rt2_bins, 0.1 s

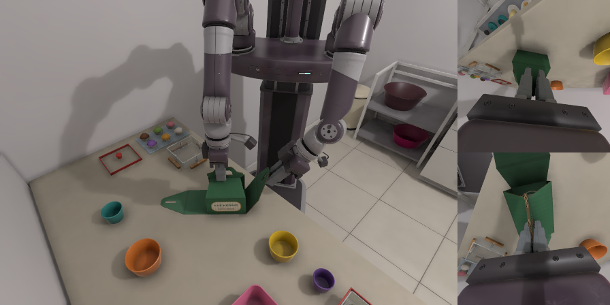R 522 -130 127, 1 0 -100, 97 25 1, 8. L 490 15 114, 17 -61 -78, 97 26 1, 14. Base. Camera 1015 53 666, -72 -23 -65, -27 96 -4

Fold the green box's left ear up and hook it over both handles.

0 128 128 128 128 128 128 243 128 128 128 128 128 128 218 128 128 128
